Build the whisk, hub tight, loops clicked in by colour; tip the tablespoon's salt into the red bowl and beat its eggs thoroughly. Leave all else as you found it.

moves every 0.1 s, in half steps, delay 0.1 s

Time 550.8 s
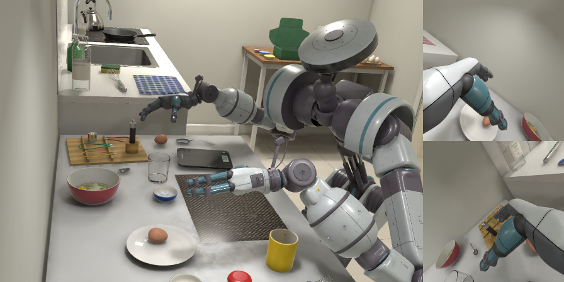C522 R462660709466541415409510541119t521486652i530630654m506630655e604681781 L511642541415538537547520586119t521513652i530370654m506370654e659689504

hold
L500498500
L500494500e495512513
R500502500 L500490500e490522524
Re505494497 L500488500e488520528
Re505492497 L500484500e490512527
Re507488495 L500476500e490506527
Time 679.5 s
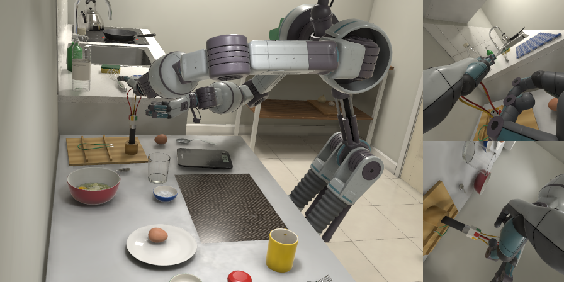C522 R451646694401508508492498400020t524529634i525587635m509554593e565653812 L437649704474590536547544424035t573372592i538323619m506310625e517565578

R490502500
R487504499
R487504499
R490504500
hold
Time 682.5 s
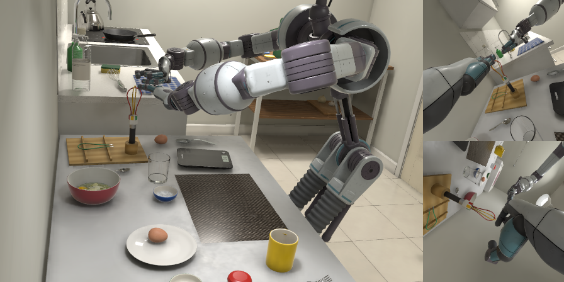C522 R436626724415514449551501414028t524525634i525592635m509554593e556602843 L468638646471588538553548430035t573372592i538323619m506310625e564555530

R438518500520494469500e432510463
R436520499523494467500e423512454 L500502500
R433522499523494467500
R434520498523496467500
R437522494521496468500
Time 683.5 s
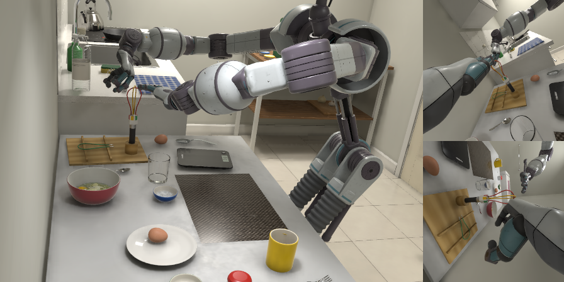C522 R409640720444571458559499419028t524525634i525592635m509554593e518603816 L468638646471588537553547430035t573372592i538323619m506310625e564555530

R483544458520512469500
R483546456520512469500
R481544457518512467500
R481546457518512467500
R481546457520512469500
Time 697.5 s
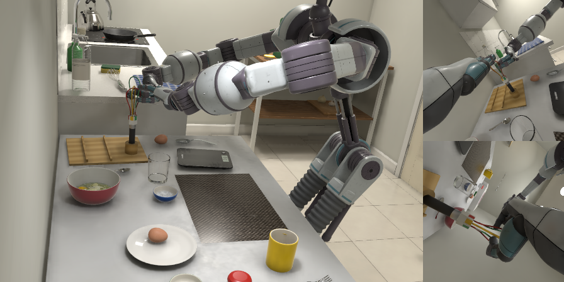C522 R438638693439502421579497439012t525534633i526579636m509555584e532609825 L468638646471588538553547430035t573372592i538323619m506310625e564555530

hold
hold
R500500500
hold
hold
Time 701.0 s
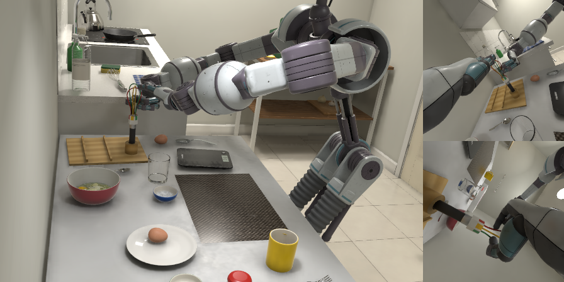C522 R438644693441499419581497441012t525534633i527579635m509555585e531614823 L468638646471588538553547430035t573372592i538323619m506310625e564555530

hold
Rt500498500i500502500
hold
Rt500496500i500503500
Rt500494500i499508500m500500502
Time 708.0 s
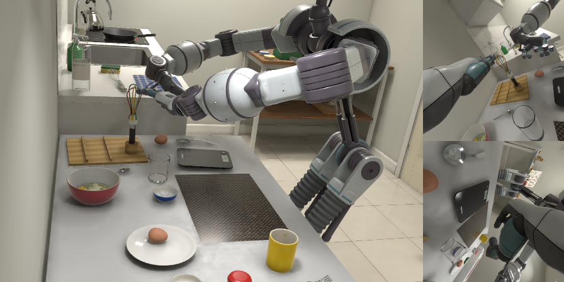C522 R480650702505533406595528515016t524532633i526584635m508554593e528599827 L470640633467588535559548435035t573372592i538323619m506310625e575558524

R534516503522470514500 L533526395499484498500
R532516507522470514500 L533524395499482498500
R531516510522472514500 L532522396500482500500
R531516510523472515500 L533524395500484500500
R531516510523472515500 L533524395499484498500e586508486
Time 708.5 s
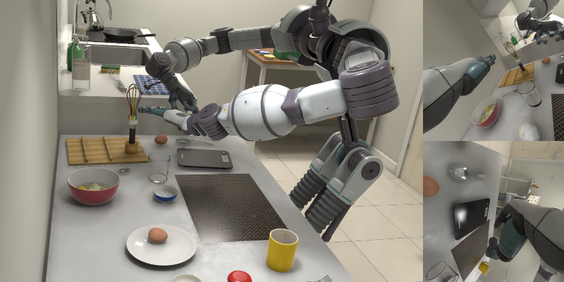C522 R490654704523551417583533544016t524532633i526584635m508554593e522596823 L479645606462588530568548445035t573372592i538323619m506310625e600562517

R530516511523472515500 L532524394499484498500
R531518512523472515500 L533524395499482498500
R531518512524472517500 L533524395500482500500
R530518515524474517500 L533522395500484500500
R527518520523474518500 L533524395500484500500
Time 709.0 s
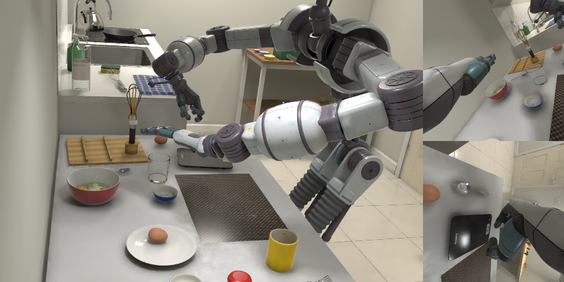C522 R498660708532570437564533569016t524532633i526584635m508554593e517595819 L488651579458588524576548455035t573372592i538323619m506310625e622565514

R523520525521476519500 L532522396499482498500e570522504
R522522531521476522500 L534526397500482497500
R523522535522476524500 L533524395499482498500
R521520536522476524500 L532522396500484500500
R521522536522478524500e497490500 L532522396500484500500e541502505
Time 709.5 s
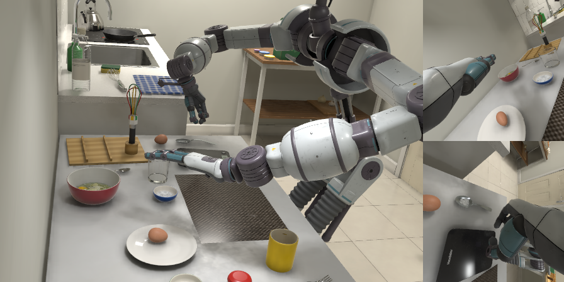C522 R504665716529586458541528587016t524532633i526584635m508554593e516594818 L497657551456588518582548467035t573372592i538323619m506310625e640570516

R518524536522478524500e493482497 L532522396500484500500
R518524536521478522500e489474495 L532524394497482500500
R516526536519478523500e488474497 L527522414499484498500
R513526535517478527500e489476495 L516510450500490500500
R508530536517480530500e496492498 L507506475
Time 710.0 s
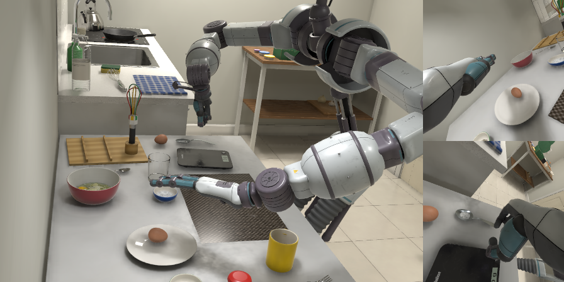C522 R508672727515597479517518597016t524532633i526584635m508554593e514589817 L505662526454588512585548479035t573372592i538323619m506310625e649571517

R504530536517480530500e500504500
R504532536515480528500e499502498
R504532536514482530500e495496496
R503528532513484528500e495498496
R504526529512484523500
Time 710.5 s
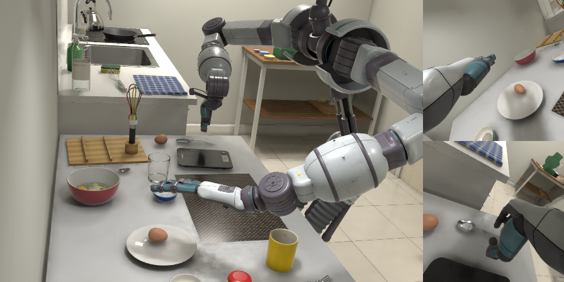C522 R508680737492599492496508600016t524532633i526584635m508554593e514587817 L505663523453588511586548481035t573372592i538323619m506310625e649572517

R502518520508488519500
R502512513507494513500
R502506506502498506500 L500500500
R500502503501498502500
hold
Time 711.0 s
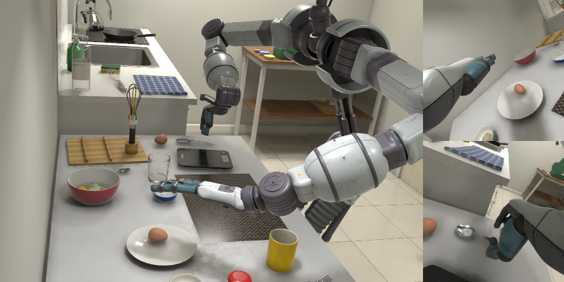C522 R508684742478597497487500599016t524532633i526584635m508554593e514590817 L506663523454588511586548481035t573372592i538323619m506310625e649572517

R500500500
hold
hold
R503500500
R506500501
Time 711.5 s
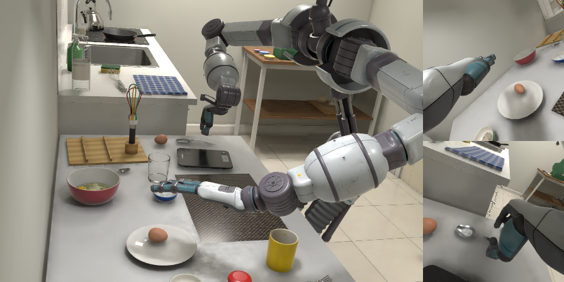C522 R508684742478597497486500599016t524532633i526584635m508554593e514590817 L506663523454588511586548481035t573372592i538323619m506310625e649572517

R506500501
hold
hold
R500504500
R500510500
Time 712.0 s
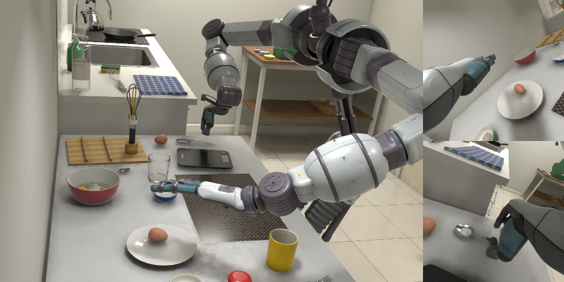C522 R509684742478597497486500599016t524532633i526584635m508554593e514590817 L506663523454588511586548481035t573372592i538323619m506310625e649572517

R499518498
R498524497
R498528497
R498528497
R499524498
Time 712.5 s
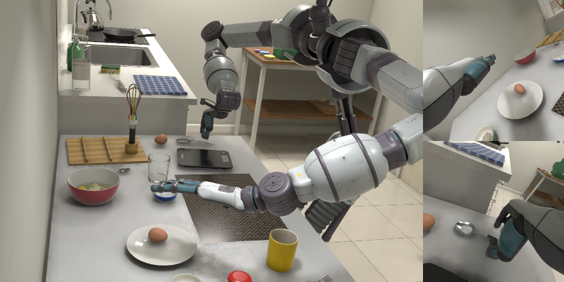C522 R509689741478597497486500599016t524532633i526584635m508554593e514592816 L506663523454588511586548481035t573372592i538323619m506310625e649572517

R500520500
R500516500
R500512500
R500508500
R500506500
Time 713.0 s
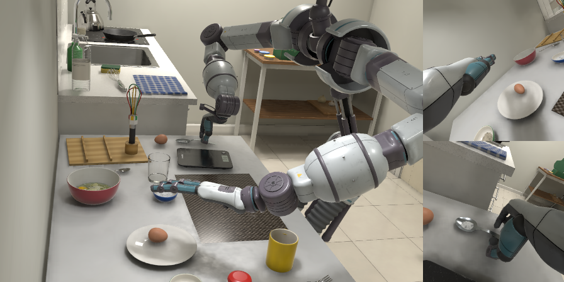C522 R509694741478597497486500599016t524532633i526584635m508554593e513595814 L506663523454588511586548481035t573372592i538323619m506310625e649572517

hold
hold
hold
Rt500504500i500497500
Rt499505500i500495500
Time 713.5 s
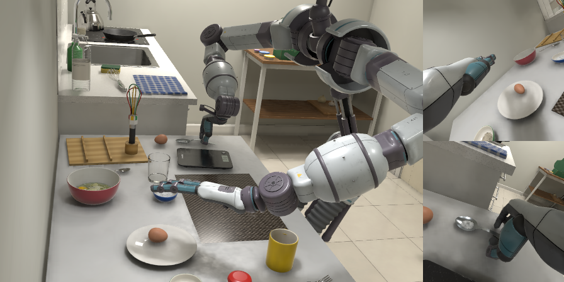C522 R509695741478597497486500599016t524532633i526584635m508554593e513595814 L506663523454588511586548481035t573372592i538323619m506310625e649572517

hold
Rt500502500i501495500
Rt500501500i500495500
Rt500501500i500495500
Rt500502500i500495500
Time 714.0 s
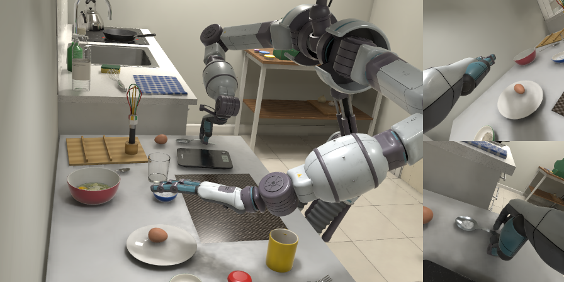C522 R509695741478597497486500599008t524538634i526577635m508554593e513595814 L506663523454588511586548481035t573372592i538323619m506310625e649572517

Rt500503500i500495500
Rt500504500i500495500
Rt500504500i500495500
Rt500504500i500495500
Rt500504500i500495500
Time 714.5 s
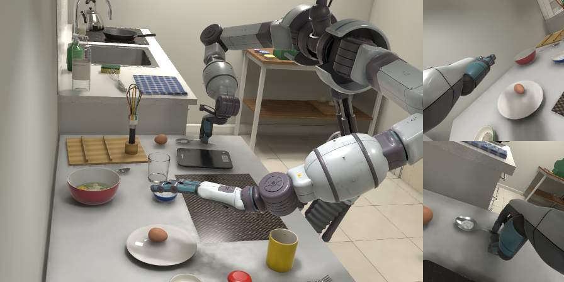C522 R509695741478597497486500599000t524542634i527570636m508554593e513595814 L506663523454588511586548481035t573372592i538323619m506310625e649572517

Rt500500499i500499500
Rt501502498i501498498m500500499
R500502500t501503498i501497498m500499496
hold
Rt500504499i500497499m500500496
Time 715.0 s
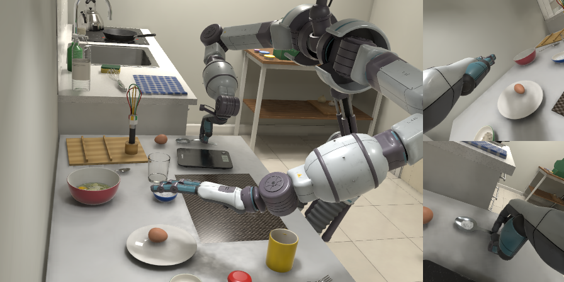C522 R509695741478597497486500599000t524543633i528567635m508554591e513595814 L506663523454588511586548481035t573372592i538323619m506310625e649572517

Rm500500496
Rm500500496
Rm500500496
hold
Rm500501497
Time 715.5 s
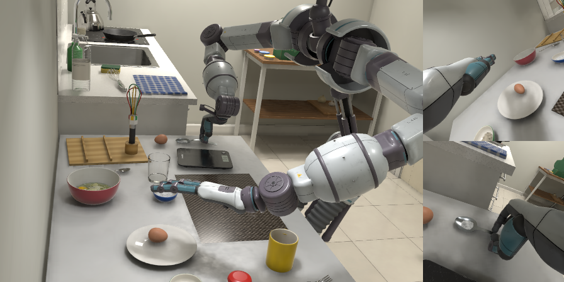C522 R509695741478597497486500599000t524544633i528567635m509554585e513595814 L506663523454588511586548481035t573372592i538323619m506310625e649572517

hold
hold
hold
hold
hold
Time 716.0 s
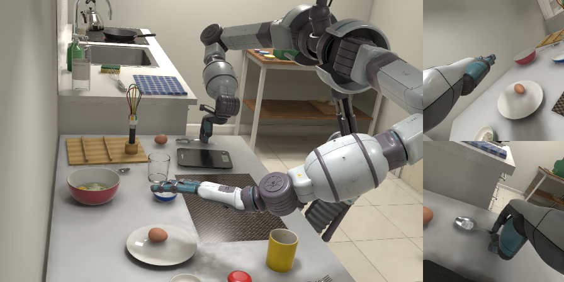C522 R509695741478597497486500599000t524544633i528567635m509555582e513595814 L506663523454588511586548481035t573372592i538323619m506310625e649572517

hold
hold
R500500500
R500496500
R500492500
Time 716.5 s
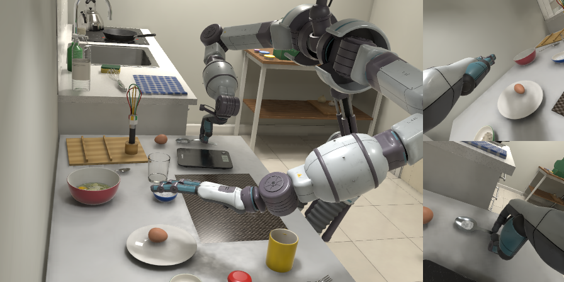C522 R509695741478597497486500599000t524544633i528567635m509555582e513595814 L506663523454588511586548481035t573372592i538323619m506310625e649572517

R500490500
R500486500
R500482500
R500480500
R500484500
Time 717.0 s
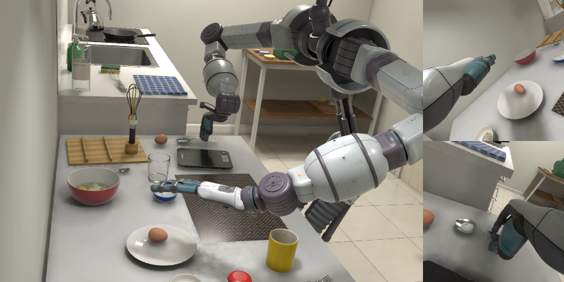C522 R509692741478597497486500599000t524544633i528567635m509555582e514594815 L506663523454588511586548481035t573372592i538323619m506310625e649572517

hold
R500498500
hold
hold
hold
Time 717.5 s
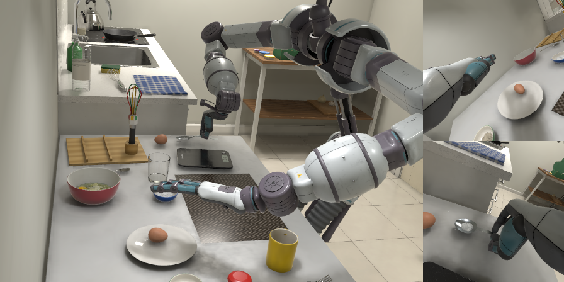C522 R509689741478597497486500599000t524544633i528567635m509555582e514593816 L506663523454588511586548481035t573372592i538323619m506310625e649572517

hold
Rt501504498i501496498m500500499
hold
hold
hold
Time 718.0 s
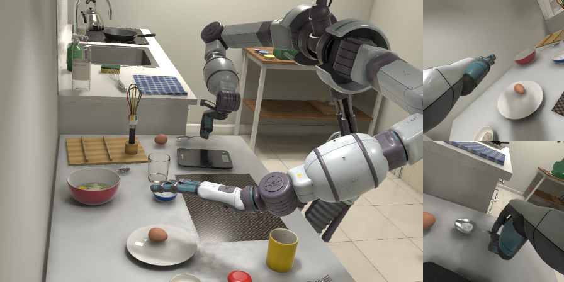C522 R509690741478597497486500599000t524544633i528567635m509555581e514593815 L506663523454588511586548481035t573372592i538323619m506310625e649572517

hold
hold
hold
hold
hold
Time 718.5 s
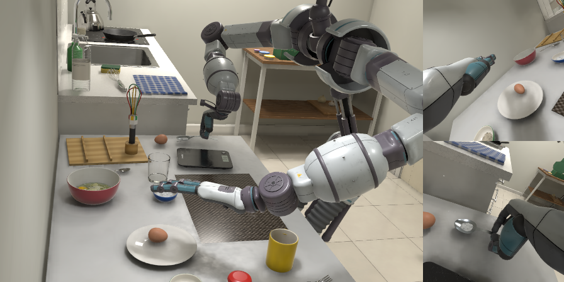C522 R509690741478597497486500599000t524544633i528567635m509555581e514593815 L506663523454588511586548481035t573372592i538323619m506310625e649572517

hold
hold
hold
hold
hold
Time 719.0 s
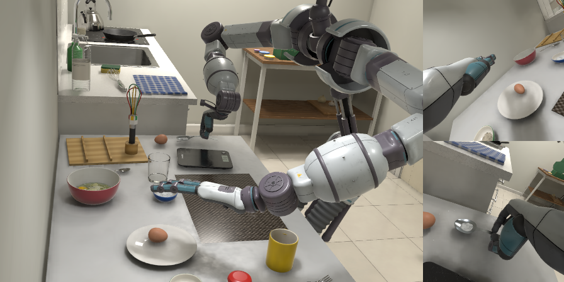C522 R509690741478597497486500599000t524544633i528567635m509555581e514593815 L506663523454588511586548481035t573372592i538323619m506310625e649572517

hold
hold
hold
hold
hold
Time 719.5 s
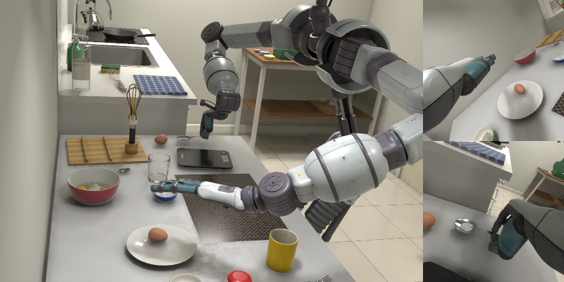C522 R509690741478597497486500599000t524544633i528567635m509555581e514593815 L506663523454588511586548481035t573372592i538323619m506310625e649572517

hold
hold
hold
hold
hold
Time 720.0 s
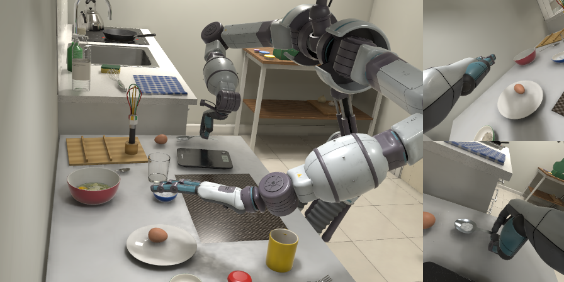C522 R509690741478597497486500599000t524544633i528567635m509555581e514593815 L506663523454588511586548481035t573372592i538323619m506310625e649572517

hold
hold
hold
hold
hold
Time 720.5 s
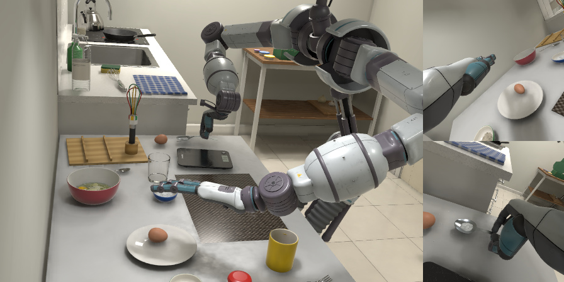C522 R509690741478597497486500599000t524544633i528567635m509555581e514593815 L506663523454588511586548481035t573372592i538323619m506310625e649572517

hold
R500496497e494494495
R500490493500500503500
R498482487497500507500
R498478480497500507500
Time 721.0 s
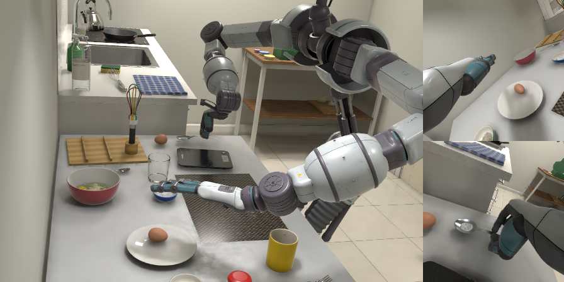C522 R509689741477597497486500599000t524544633i528567635m509555581e513592815 L506663523454588511586548481035t573372592i538323619m506310625e649572517

R497472468496502508500
R493470456496502508500e465490461
R488470442494502509500e448482441
R483468431494502509500e439474425
R481470425496504508500e433466413
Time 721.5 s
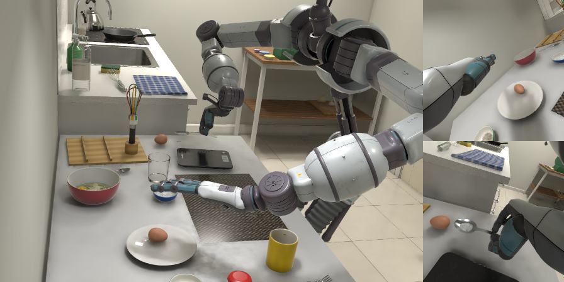C522 R507681731470595493487503599000t524544633i528567635m509555581e506590807 L506663523453588511586548481035t573372592i538323619m506310625e649572517

R479470422495504506500e434454404
R477474420495504506500e441458404
R477472420493504507500e450458406
R476472419495504506500e453450403
R473474418493506505500e460450403
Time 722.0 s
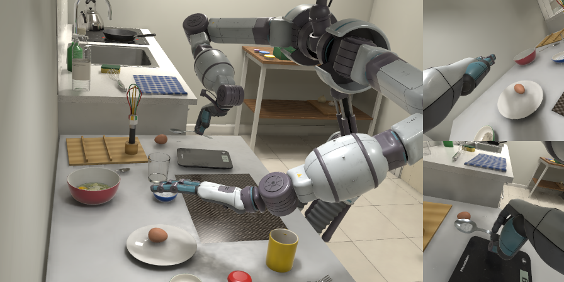C522 R502674711463592490490507599000t524544633i528567635m509555581e491581783 L505663523454588511586548481035t573372592i538323619m506310625e649572517

R468478417495506503500e466446404
R465482417497506502500e473452407
R458482414497504502500e481466418
R458486414497504500500e487488430
R457488415497506500500e488490432
